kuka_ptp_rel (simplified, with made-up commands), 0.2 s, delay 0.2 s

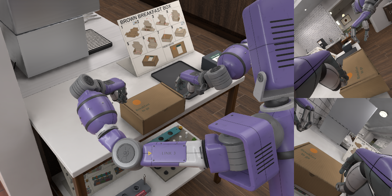R joints 135 21 -95 126 44 -95 102, 493 33 1005, 34 2 -94, 94 5 34, 24, tips 15 27 124, 21 66 125, 4 66 126, -13 67 122. L joints 98 48 -35 65 112 -90 -61, 587 261 1007, 8 -34 -94, -22 91 -35, 0, tips 14 -43 123, 22 -51 126, 3 -50 125, -13 -51 122. Torso joints 354. Base. Camera -300 754 1783, 66 -45 -60, -58 -82 -2

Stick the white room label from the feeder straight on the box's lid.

R: PTP_REL {A1 -0.25, A2 9.12, A3 -5.28, A4 3.32, A5 -12.01, A6 4.45, A7 -0.49}
R: GRIP(23.9)
L: PTP_REL {A1 0.06, A2 -0.15, A3 -0.06, A4 0.11, A5 -0.11, A6 0.14, A7 0.17}
L: SET_thumb({thumb_x -1.0, thumb_y 1.9, thumb_z -0.6})
SET_torso({t1 -0.8})
